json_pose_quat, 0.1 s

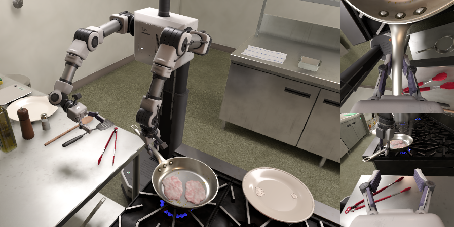R 649 76 177, -12 95 -30, 99 12 -1, 78. L 539 309 89, -27 -1 -96, 91 -32 -26, 24. Camera 1325 843 917, -72 -42 -55, -55 83 8
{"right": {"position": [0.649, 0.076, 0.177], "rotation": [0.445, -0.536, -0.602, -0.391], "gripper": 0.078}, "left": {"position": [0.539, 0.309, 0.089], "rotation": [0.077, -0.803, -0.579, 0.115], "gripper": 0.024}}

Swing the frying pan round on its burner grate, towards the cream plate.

{"right": {"position": [0.649, 0.077, 0.177], "rotation": [0.444, -0.537, -0.601, -0.391]}, "left": {"position": [0.509, 0.322, 0.090], "rotation": [0.086, -0.851, -0.506, 0.108], "gripper": 0.000}}
